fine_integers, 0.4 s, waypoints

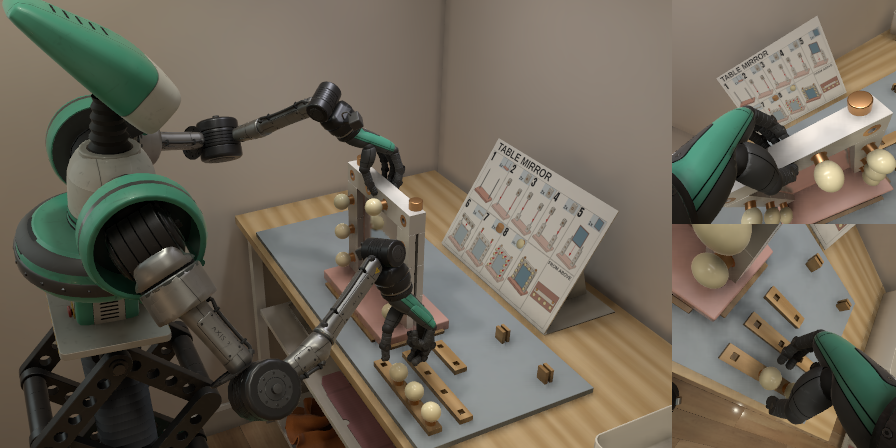R 465 -263 86, -38 -19 -90, 92 -8 -37, 46, tips 15 17 124, 24 77 125, 7 78 125, -10 41 66, -22 39 59. L 562 -1 301, 0 -19 -98, -100 -1 0, 30, tips 15 -28 123, 21 -73 126, 4 -73 126, -13 -74 122, -28 -74 109. Base. Camera -106 -1275 1026, 35 80 -49, 91 -41 -2
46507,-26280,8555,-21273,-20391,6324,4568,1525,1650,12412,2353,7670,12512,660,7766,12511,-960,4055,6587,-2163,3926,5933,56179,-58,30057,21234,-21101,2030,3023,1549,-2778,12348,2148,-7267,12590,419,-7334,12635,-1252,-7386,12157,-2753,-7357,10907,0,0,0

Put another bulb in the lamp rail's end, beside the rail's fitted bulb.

46440,-26246,7666,-21318,-20385,6278,3889,1525,2250,12412,2353,7270,12512,660,7266,12511,-962,4054,6595,-2120,3923,5897,56257,-61,29942,21285,-21070,2042,1530,1887,-5654,11244,2069,-5533,12148,448,-6399,12347,-1252,-6989,12058,-2653,-7158,10907,0,0,0
